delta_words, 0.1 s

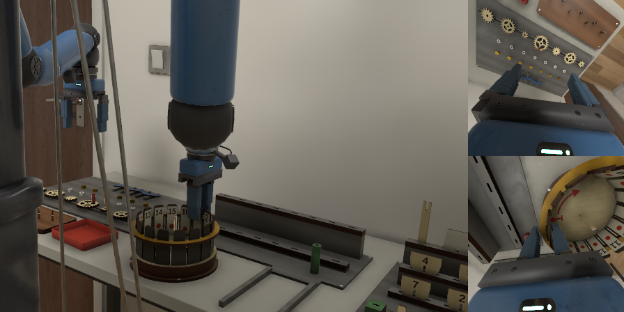R -56 364 1046, 0 100 1, -55 1 -84, 28. L -379 231 1299, 0 100 0, -95 0 31, 94. Base. Camera 455, 1 22 98, 100 -6 0

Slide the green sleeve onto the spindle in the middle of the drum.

R right 1 up 26 open 12 L right 0 B500500500
